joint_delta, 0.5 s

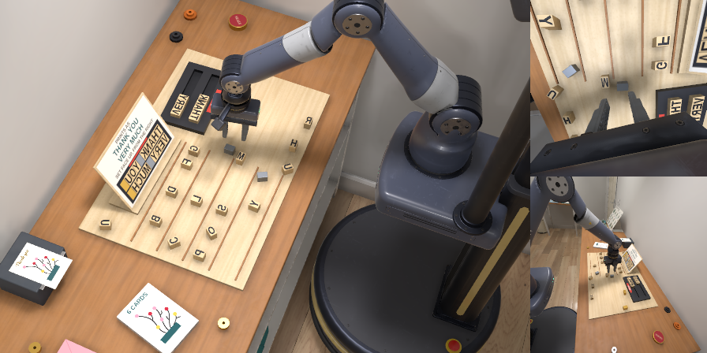R joints -15 49 82 0 49 -87, 538 125 85, 1 0 -100, 98 20 1, 36. Torso joints 531. Base. Camera 114 1168 1617, 17 -52 -84, -93 -37 4

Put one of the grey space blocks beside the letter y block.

R406434654500415558500 B500500500
